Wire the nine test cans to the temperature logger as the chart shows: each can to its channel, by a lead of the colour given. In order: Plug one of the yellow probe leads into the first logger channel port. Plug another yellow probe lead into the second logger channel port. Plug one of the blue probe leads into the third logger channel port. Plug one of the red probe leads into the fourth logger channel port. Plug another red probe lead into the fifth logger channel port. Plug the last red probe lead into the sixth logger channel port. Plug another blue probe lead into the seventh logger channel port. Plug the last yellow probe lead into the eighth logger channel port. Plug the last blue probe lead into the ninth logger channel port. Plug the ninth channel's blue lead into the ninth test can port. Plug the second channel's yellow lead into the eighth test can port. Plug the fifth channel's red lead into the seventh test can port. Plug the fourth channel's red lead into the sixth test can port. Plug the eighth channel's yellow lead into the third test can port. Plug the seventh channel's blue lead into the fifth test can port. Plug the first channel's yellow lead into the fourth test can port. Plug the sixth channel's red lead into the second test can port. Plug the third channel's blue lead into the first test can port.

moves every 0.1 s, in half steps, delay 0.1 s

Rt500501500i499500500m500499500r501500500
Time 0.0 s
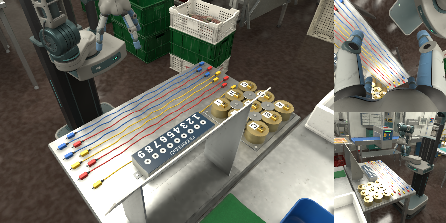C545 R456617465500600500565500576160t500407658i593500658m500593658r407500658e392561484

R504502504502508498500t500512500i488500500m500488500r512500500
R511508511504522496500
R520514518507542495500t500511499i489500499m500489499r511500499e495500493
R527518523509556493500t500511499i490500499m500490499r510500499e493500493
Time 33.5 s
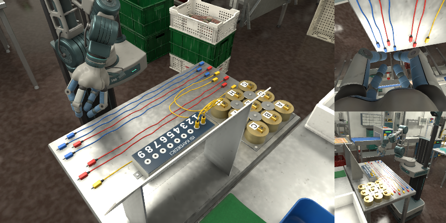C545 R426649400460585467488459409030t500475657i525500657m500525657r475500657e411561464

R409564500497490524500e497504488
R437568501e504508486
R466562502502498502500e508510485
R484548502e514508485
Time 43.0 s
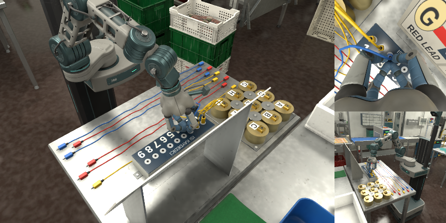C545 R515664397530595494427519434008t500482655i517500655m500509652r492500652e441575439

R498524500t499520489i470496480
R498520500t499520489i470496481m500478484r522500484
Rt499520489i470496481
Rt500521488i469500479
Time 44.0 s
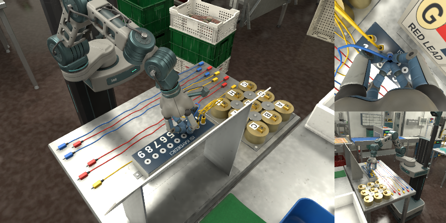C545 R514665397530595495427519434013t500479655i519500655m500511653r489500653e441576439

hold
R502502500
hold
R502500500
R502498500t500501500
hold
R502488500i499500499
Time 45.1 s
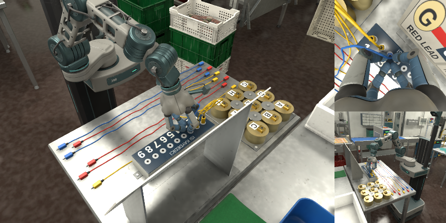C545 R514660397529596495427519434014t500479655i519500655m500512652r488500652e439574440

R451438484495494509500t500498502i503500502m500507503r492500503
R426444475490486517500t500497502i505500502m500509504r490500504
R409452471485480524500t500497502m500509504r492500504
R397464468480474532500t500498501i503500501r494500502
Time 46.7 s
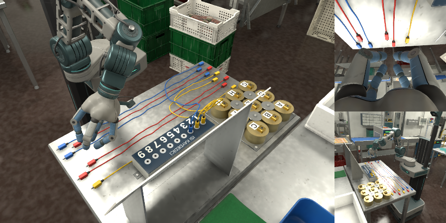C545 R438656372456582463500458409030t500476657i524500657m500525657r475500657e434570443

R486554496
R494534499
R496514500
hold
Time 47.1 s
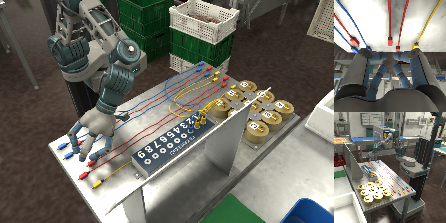C545 R435665371454580462502458409030t500476657i524500657m500525657r475500657e435572441

hold
R502502500
R506516503498498500500
R511530505498496500500
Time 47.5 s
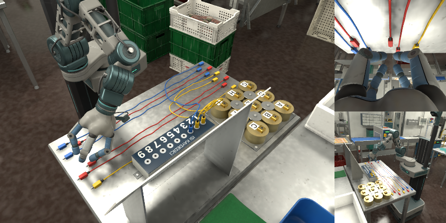C545 R436667372454580461502458409030t500476657i524500657m500525657r475500657e436573440

R511536507
R507536505
R504532502
R502524502
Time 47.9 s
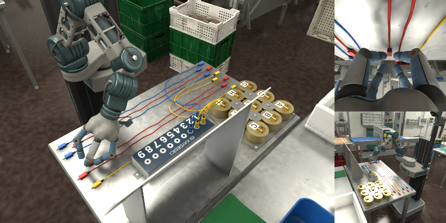C545 R437674372454580460503457410030t500476657i524500657m500525657r475500657e439575439

R502514502
R502510502t500505500i494500500m500495500r505500500
Rt500510501i489500501m500489501r511500501
Rt500509501r511500501
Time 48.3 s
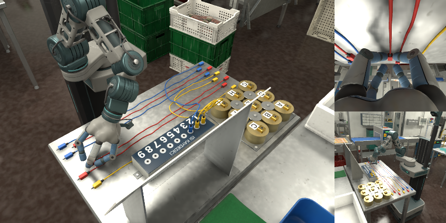C545 R438676373455580460503457410021t500481657i519500657m500520657r479500657e440576438

R498506498t500500499i498500498m500498498r502500498
Rt500505494i490500492m500493493r506500493
Rt500510492i482500487m500487489r513500489
Rt500511494i481500489m500486491r514500491
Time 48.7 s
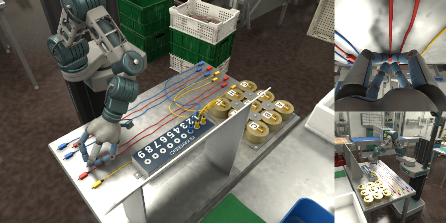C545 R438676373455580460504457410011t500481656i518500656m500511652r488500652e440576438

Rm500491494
Rr508500495
Rm500492496
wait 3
R498500500
R498496500
R498488500
R500478500t500506497i489500495m500498499r502500499
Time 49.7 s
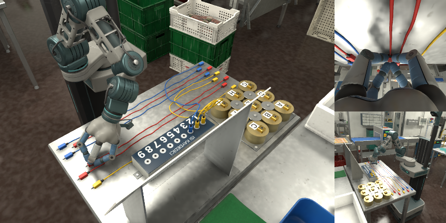C545 R437675373455580460503457410009t500481656i518500656m500510652r490500651e439576438

R502460500t500502499i495500498m500504502r496500502
R504442500500500498500r497500502
R509422505500504486500t500503499
R515408510500510470500t500505498i492500496m500500499r501500499
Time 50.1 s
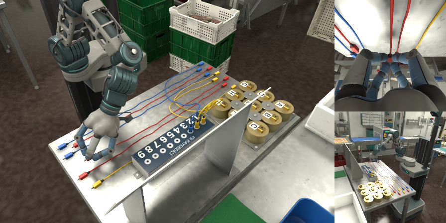C545 R439664373458582461501457410014t500480656i519500656m500513653r487500653e434570443

R530404516500516452500t500506497i490500495m500497498r503500498
R548406522503522438500t500508497i488499494m500495497r505500497
R567422528508526430500t500509496i486499493m500493497r507500497
R577440533512526429500t500510496i484499492m500492496r508500496
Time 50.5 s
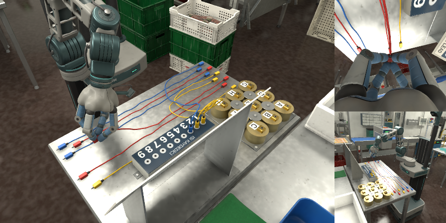C545 R449645378489593466471464411011t500481656i518500656m500511652r489500652e417563454

R584462538518526430500t500511495i482499490m500491495r509500495
R592476541524526428500i482499490
R598492542530526429500i482499490e469506490
R604502544534524431500i482499490
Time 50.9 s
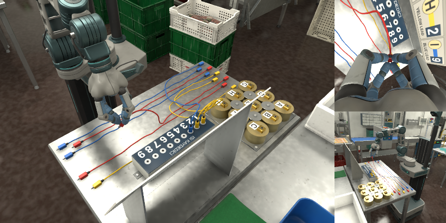C545 R469640386530593478444498417009t500481656i518500656m500510652r490500652e408563457

R609516547538522434500
R613530545539520440500
R598542540531514455500
R575548533521508472500
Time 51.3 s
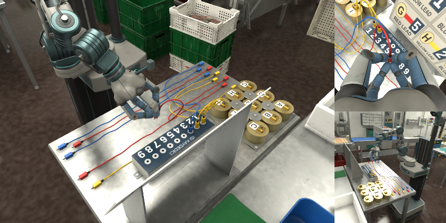C545 R492645395562578492440540430009t500481656i518500656m500510652r490500652e411565449

R550548522512502485500
R527544511
R509528505
Rt500508496i486499493m500495497r505500497
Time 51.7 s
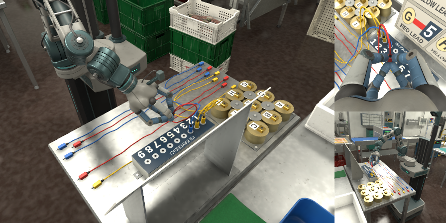C545 R499653398567575496443547433009t500481656i518500656m500510652r490500652e416568445

Rt500504498i492499496m500501500r499500500
Rt500503499i495499498m500504502r497500502
R502500498i495499498
R513504491i494499498
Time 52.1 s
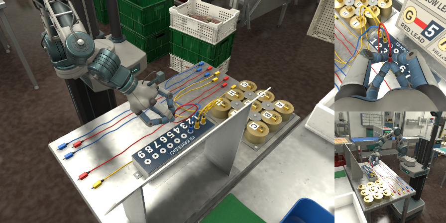C545 R499653398567574495443547433014t500480656i519500656m500513653r487500653e416568445

R528512483498500500500i494499497
R541520475496502500500i493499497
R548526471494502499500i493499497
R539530476t500505498i492499496m500499499r501500499e531524473
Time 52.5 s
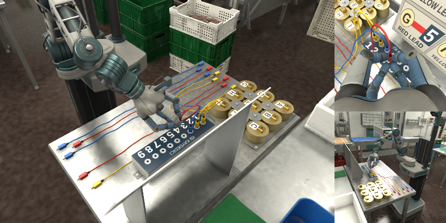C545 R507657394567574493442546432014t500480656i519500656m500513653r487500654e422570439

R524532485t500506497i490499495m500496498r503500498
R509524493t500508496i488499494m500494497r505500497
R504516498t500506497i490498495m500497498r502500498
R500512500t500503499i494498497m500502501r498500501
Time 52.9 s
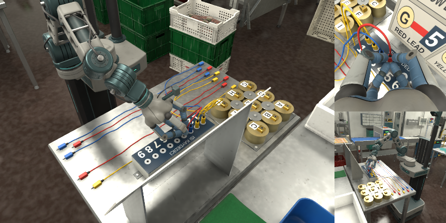C545 R511662391567574493442546432011t500481656i519500656m500511652r489500652e425574436

R500508500i494498497
R498508500i494498497
R498506500500500502500t500506497i492498496m500498499r502500499
R496504502500500514500t500507497i489498495m500496498r504500498
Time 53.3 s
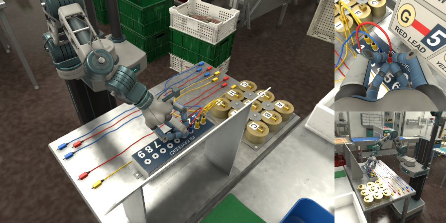C545 R510663391567574492442545432014t500480656i519500656m500513653r487500653e426574436

R494502501503500529500t500509496i487498494m500494497r506500497
R496502502504502539500t500510495i485498492m500493496r507500496
R498500502503502543500t500511494i484498491m500492495r508500495
R498502500503502545500t500512494i483498491m500491495r509500495
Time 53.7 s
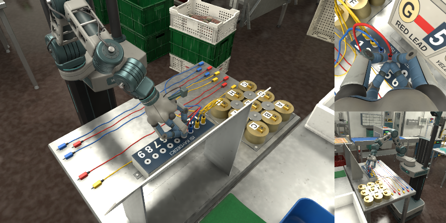C545 R509663392548587494433532433010t500481656i518500655m500510652r490500652e431572438

R500504500503502543500i483498491
R500506500503502529500t500511495i483498491
Ri483498491
Ri483498491
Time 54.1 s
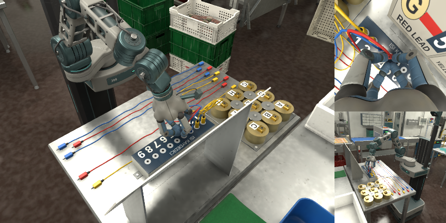C545 R509663392531595495428520434009t500481655i518500655m500510652r490500652e439573437

Ri483498491
Ri483498491
Ri483498491
Rt500512494i481498490m500490494r510500494
R498508502496500504500t500520489i471498481m500480486r520500486
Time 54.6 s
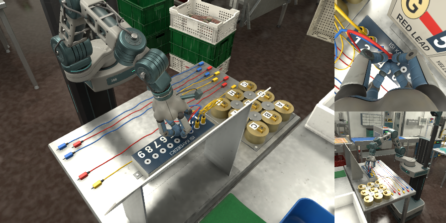C545 R509663392531595495428520434009t500481655i518500655m500510652r490500652e439573437

R498508504492500503500t500521488i470498480m500479485r521500485
R496510504494502503500i470498480
R496512502i470498480
R496516500i470498480
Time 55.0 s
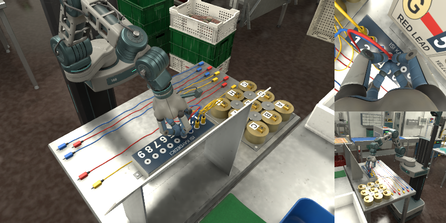C545 R509663392530595490427516433008t500482655i517500655m500509651r491500651e438572439

R496520500i470498480
R496522500i470498480
R498524500i470498480
R498518500i470498480
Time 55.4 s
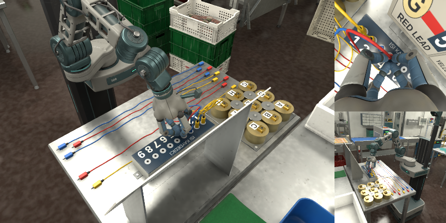C545 R509664392530595490427516434008t500482655i517500655m500509651r491500651e439572439

Ri470497480
Ri470497480
Ri470497480
Rt500517491i474498484m500483488r518500488
R498514500t500507496i489499494m500492495r508500495
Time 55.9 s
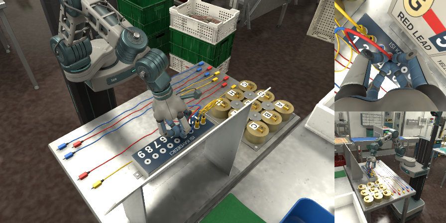C545 R509664392531595490427517434008t500482655i517500655m500509651r491500651e439572439

R498508500t500499500i501500500m500501500r499500500
R500506500t500498500i502500500m500502500r498500500
hold
R502502500
hold
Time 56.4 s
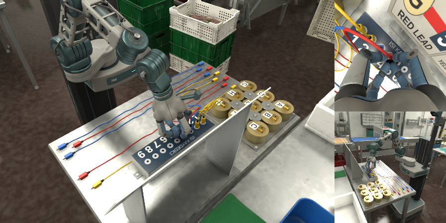C545 R509665392529595491427516434014t500479655i520500655m500512652r488500652e439572439

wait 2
R500498500t500501500
R500496500i499500499
R500486500
R500474500t500502499i498500499
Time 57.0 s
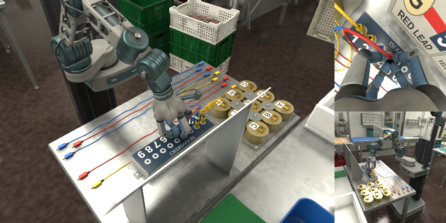C545 R509664392529595491427516434014t500479655i520500655m500512652r488500652e439572439

R496460500
R488450497
R467442486498496504500t500499501i503500501m500506502r494500502
R446438478493492511500t500497502i505500502m500509504r491500504
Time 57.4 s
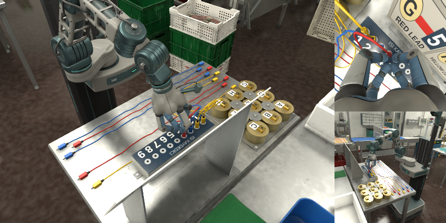C545 R507655392529595490427515433012t500480655i519500655m500512652r488500652e435569442

R423444467488484519500t500496502m500510504r490500504
R408454461483478528500i504500502m500508504r492500504
R396466456482474536500t500498501
R394476455481472540500m500503502
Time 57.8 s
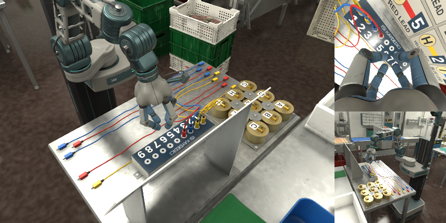C545 R490644384516597483435498424027t500476657i524500657m500522656r477500657e429566445

R394486455483470542500t500499501
R394494455485468545500r499500500
R394502455486468549500m500501500
R396510456488470549500e518510488
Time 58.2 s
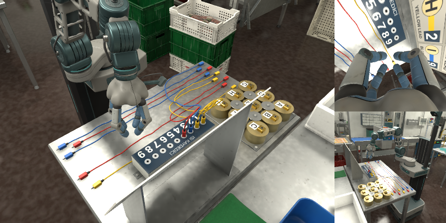C545 R467641374493596473458473413030t500475658i525500657m500524658r476500657e429565446

R398520456490472549500
R396528456492474547500
R404544459494476548500
R414562464497478544500
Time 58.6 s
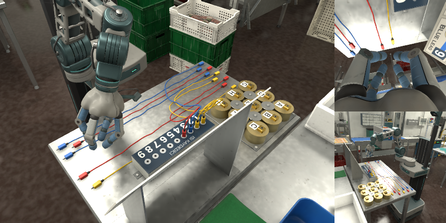C545 R445646365469588464488459410031t500475658i525500657m500525658r475500657e432568442

R433572472498484532500
R454574481500490518500
R475566491499496508500
R486552496
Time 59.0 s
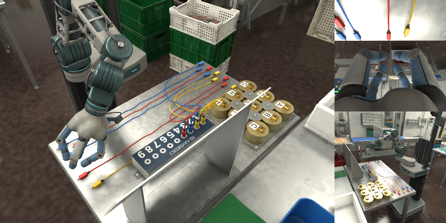C545 R432660359456581460505458409031t500475658i525500657m500525658r475500657e434572436

R496530500
R500512500
hold
hold
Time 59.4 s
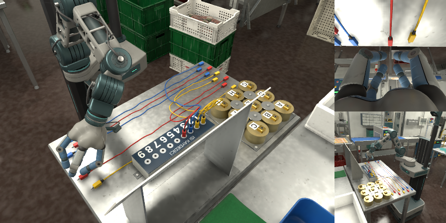C545 R431665359456580459506457410031t500475658i525500657m500525658r475500657e435573435

R505514505500502502500
R511530507500504502500
R513540508
R507538505500502500500
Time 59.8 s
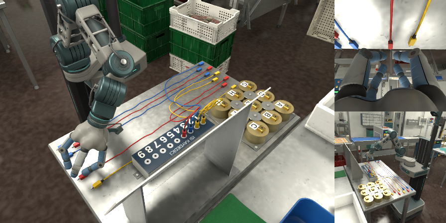C545 R432669360455580460504457410031t500475658i525500657m500525658r475500657e438575433

R504530504
R502522502
R502516500
R500510500t500507500i494500500m500494500r505500500
